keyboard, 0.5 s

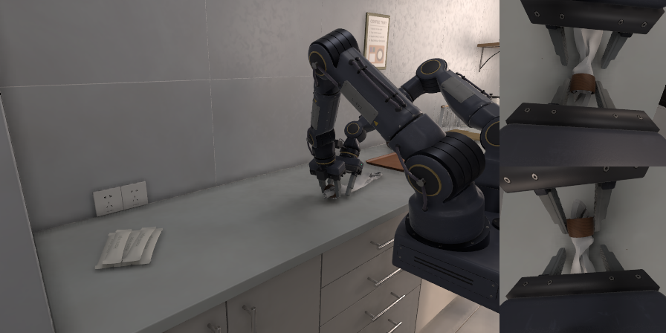R 306 406 1105, -34 87 -37, -73 1 69, 64. L 271 395 1068, 24 94 25, 72 0 -69, 45. Base. Camera 430, -1 27 96, 100 3 0

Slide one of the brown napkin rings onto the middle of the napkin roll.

R> a5 f5 s5 L> x10
